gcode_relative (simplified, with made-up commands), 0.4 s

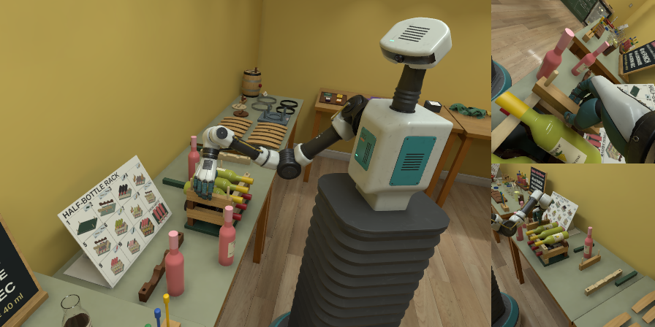R 510 -245 189, 0 1 -100, 28 96 0, 26, tips 15 27 124, 21 68 125, 4 66 125, -13 63 122, -28 64 109. Base. Camera 570 783 902, -16 -86 -48, -99 14 7

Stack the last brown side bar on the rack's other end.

G91 G1 X0.7 Y0.0 Z1.9 A0.0 B0.0 C0.0 S33.4
M100 (thumb) -0.1 -1.9 0.1
M100 (index) 0.1 0.0 0.0
M100 (middle) 0.1 2.1 0.0
M100 (ring) -0.2 7.4 -0.1
M100 (little) -0.1 7.0 0.1
